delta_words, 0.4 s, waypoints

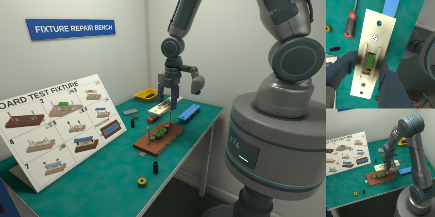R 40 332 716, 1 100 1, 83 0 -56, 55. Base. Camera 483, 0 43 90, 100 0 0

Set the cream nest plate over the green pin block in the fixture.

R left 30 down 34 near 38 tipnear 1 tipleft 1 close 6 B500500500
